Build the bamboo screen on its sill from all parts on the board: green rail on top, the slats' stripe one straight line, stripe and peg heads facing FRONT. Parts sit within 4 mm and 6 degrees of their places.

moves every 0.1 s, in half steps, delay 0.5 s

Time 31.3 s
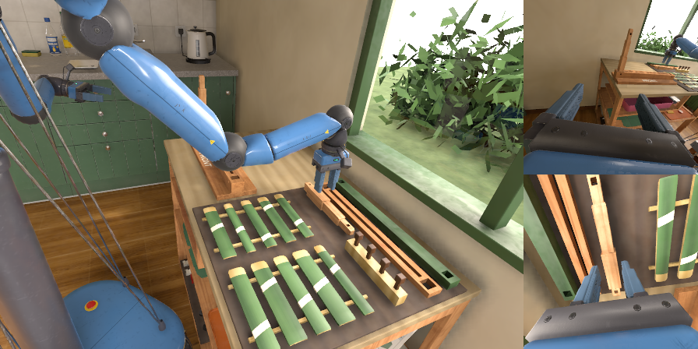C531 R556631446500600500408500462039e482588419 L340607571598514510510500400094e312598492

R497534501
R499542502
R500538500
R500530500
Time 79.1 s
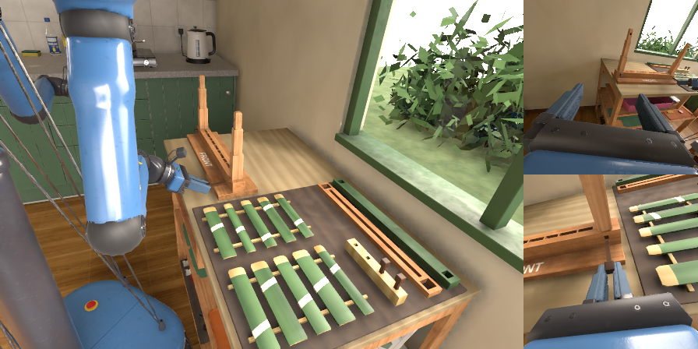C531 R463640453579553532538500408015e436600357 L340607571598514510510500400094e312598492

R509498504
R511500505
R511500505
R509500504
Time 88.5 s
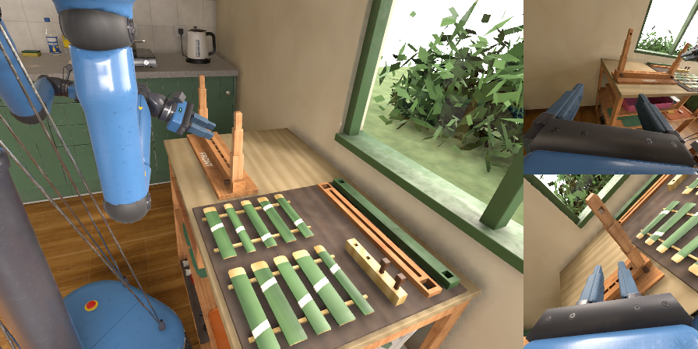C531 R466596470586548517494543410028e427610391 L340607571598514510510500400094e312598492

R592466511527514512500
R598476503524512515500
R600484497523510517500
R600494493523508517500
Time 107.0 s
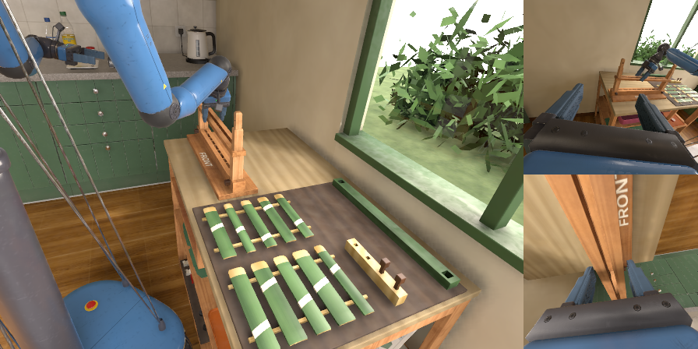C531 R458609526484591539408501462056e438567430 L340570571598514510510500400094e312560492

R500494500
R501484498
R507472494
R516466490499498502500
R534464478497496501500
R553466465496494500500
R569476450496494500500
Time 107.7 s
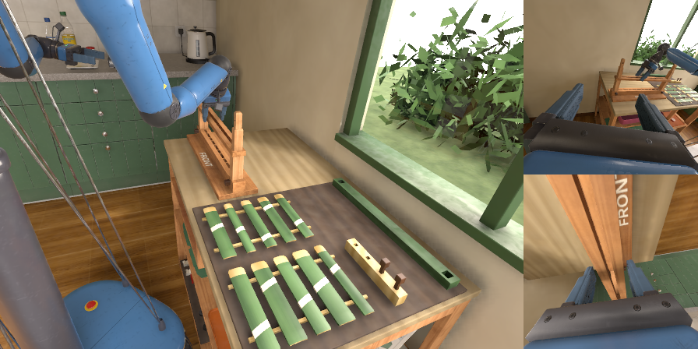C531 R458609527484591538408500462056e438567430 L340570571598514510510500400094e312560492

R578488439494494499500
R581498434494496499500
R578504430496498498500
R573510426496498498500
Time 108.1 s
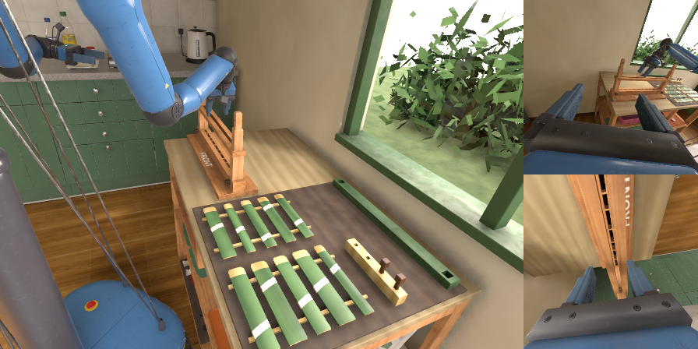C531 R464601523483591537408500460056e440566431 L340570572599514510510500400094e312560492

R570514424496500498500
R568518423497500497500
R563520419495500496500
R560524417
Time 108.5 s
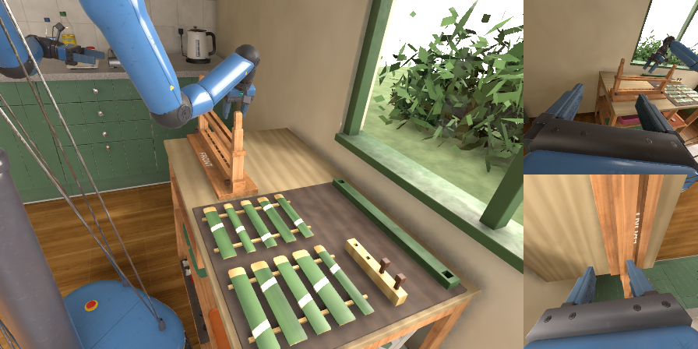C531 R481599509482593533410498456056e446566428 L340570571598514510510500400094e312560492

R556524416496502498487
R551526411495502498500
R546528409495502496500
R541528409495502496500
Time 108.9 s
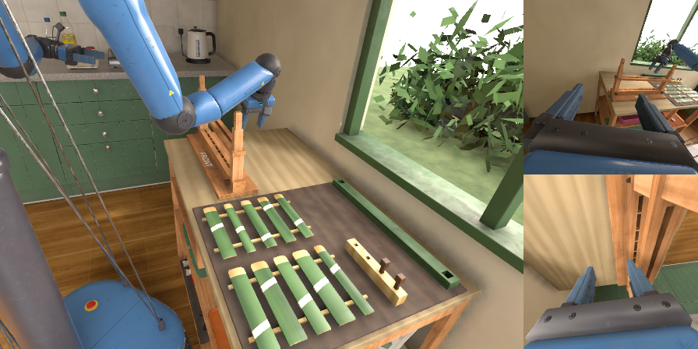C531 R497603492483594531410499456056e449567422 L340570571599514510510500400094e312560492

R538528407495502498500
R534530406495502498500
R531532404495502498500
R527532402495502498500
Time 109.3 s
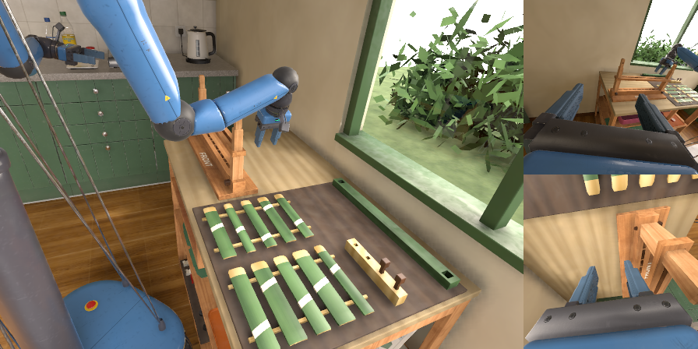C531 R509608473485595528410499457043e451568415 L340570571598514510510500400094e312560492

R524534403495502498500
R520536404495502498500
R518538403493502497500
R515538404493504497500
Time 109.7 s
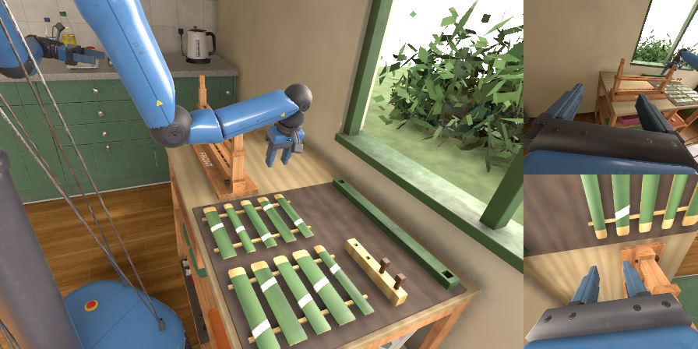C531 R517615452488596526409499458043e451569409 L340570571599514510510500400094e312560492

R514540407493504497500
R510540415493502497500
R510538425494502495500
R507528446
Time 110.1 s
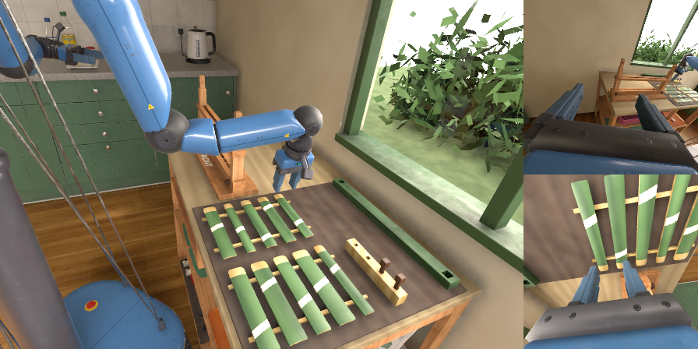C531 R522623430489597522409499459043e450570403 L340570571598514510510500400094e312560492

R502518466496500498500
R503508484
R502502496
hold
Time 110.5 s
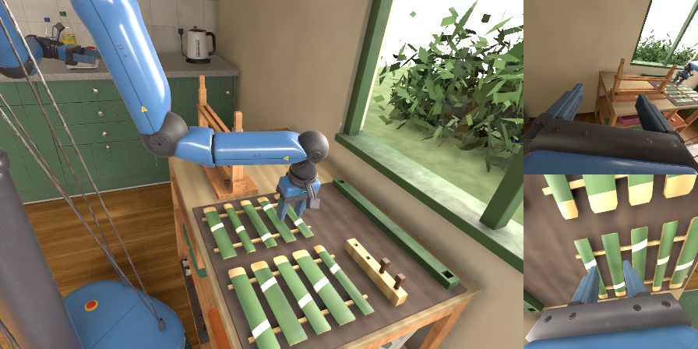C531 R525632410492598518408500462043e450570399 L340570571598514510510500400094e312560492

hold
hold
R500512500
R500526500
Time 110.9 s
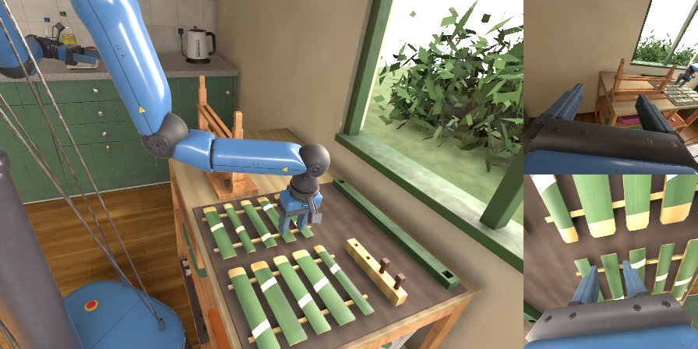C531 R526636403493598516408500462043e450570397 L340570571598514510510500400094e312560492

R500536500
R502540501
R502532501
R500518500
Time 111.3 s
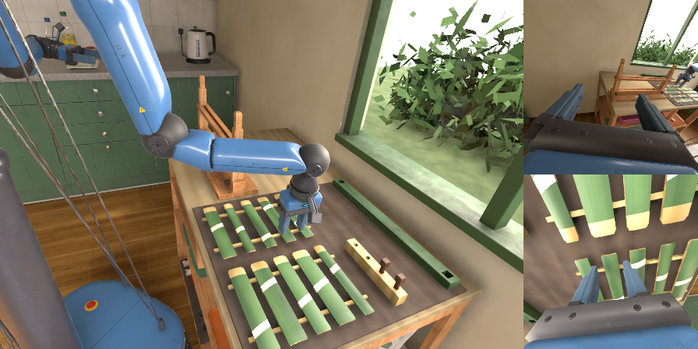C531 R526636404493598516408500462043e450570398 L340570571598514510510500400094e312560492

R498508499
hold
hold
R500498500500502500460
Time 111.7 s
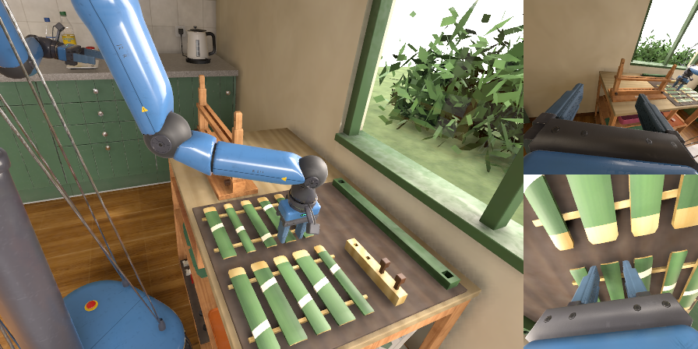C531 R526644404493598516408500462043e452570397 L340570571598514510510500400094e312560492

R500500500500502500460
R500500500500500500460
hold
R500498500500500500467
